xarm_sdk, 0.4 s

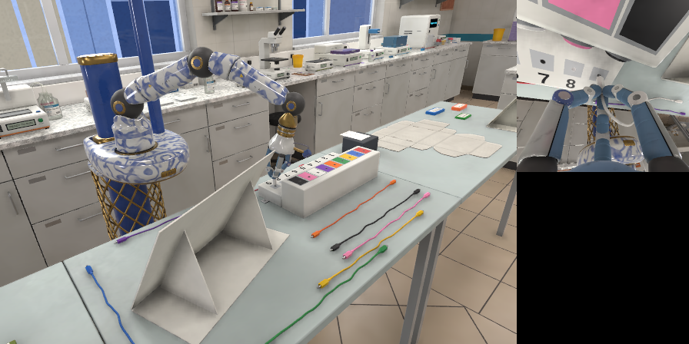R 522 287 93, -18 -19 -96, -14 -97 22, 3, tips 0 -11 146, 7 4 146, -8 4 147. Base. Camera 1285 -426 593, -69 58 -42, 66 75 -4
arm.set_servo_cartesian([521.7, 286.8, 93.1, 167.3, 8.5, -10.2])
arm.set_gripper_position(15)
arm.move_thumb(0.0, -11.2, 145.6)
arm.move_index(7.2, 4.0, 145.8)
arm.move_middle(-7.5, 3.7, 146.9)
base.move(0.0, 0.0, 0.0)

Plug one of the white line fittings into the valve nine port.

arm.set_servo_cartesian([522.6, 287.4, 84.7, 168.6, 2.4, -9.3])
arm.set_gripper_position(0)
arm.move_thumb(0.0, -11.6, 147.1)
arm.move_index(7.2, 3.4, 146.8)
arm.move_middle(-6.6, 3.7, 146.9)
base.move(-0.1, 0.0, 0.0)
